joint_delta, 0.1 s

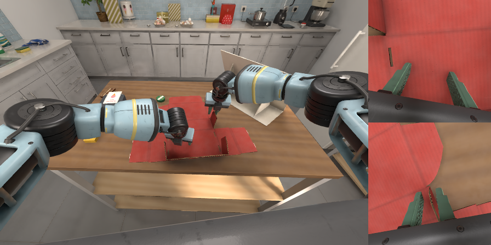R joints 110 25 -113 63 -88 59 -129, 659 -220 61, 26 1 -97, -19 -98 -6, 24. L joints 104 5 -110 82 -108 61 -114, 523 -41 17, 29 -10 -95, -32 -95 0, 66. Torso joints 472. Base. Head -7 46. Camera 146 -9 533, 69 -8 -72, -11 -99 0

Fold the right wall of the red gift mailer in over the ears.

R489492502481502496490500 L490498495488498491491500 B500500500
